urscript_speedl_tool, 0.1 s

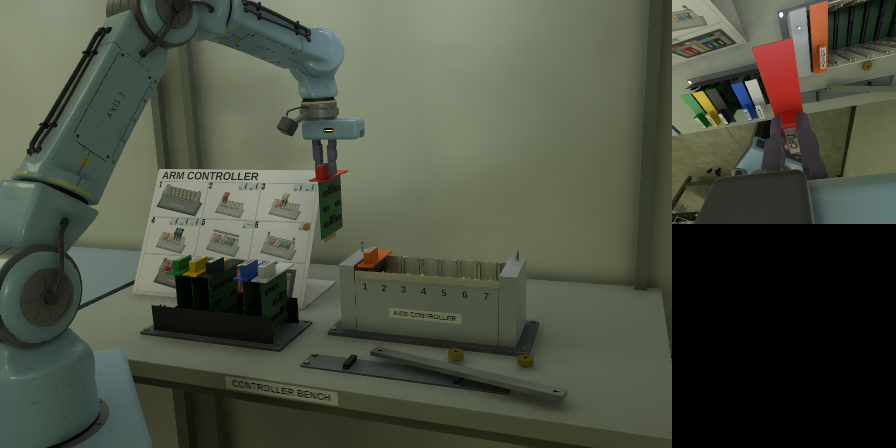R -33 177 1214, 1 100 1, 93 0 -38, 13. Camera 482, -1 23 97, 100 5 0

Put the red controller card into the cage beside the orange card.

speedl(in_tool([0.052, 0.230, -0.004, 0.00, 0.00, 0.00]), a=5)
rq_move(255)
